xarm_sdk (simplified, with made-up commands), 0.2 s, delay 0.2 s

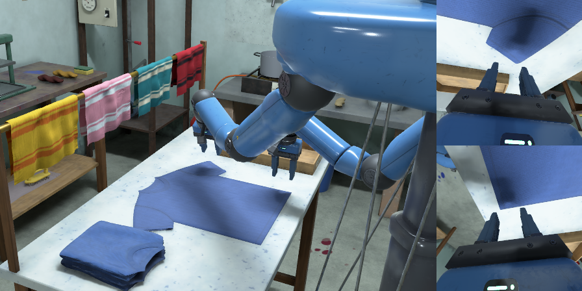R 525 68 76, 11 -8 -99, 57 82 0, 46. L 738 260 77, 34 -23 -91, 57 82 0, 46. Base. Camera -790 598 759, 90 -21 -39, -21 -98 5
right.set_servo_cartesian([524.6, 67.5, 76.1, -179.9, 7.9, 145.2])
right.set_gripper_position(416)
left.set_servo_cartesian([737.7, 260.0, 76.9, 179.7, 23.9, 145.3])
left.set_gripper_position(416)
base.move(0.0, 0.0, 0.0)

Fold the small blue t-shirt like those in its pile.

right.set_servo_cartesian([526.9, 67.5, 62.4, -179.9, 4.5, 145.2])
left.set_servo_cartesian([740.7, 258.3, 64.5, 179.8, 23.0, 144.9])
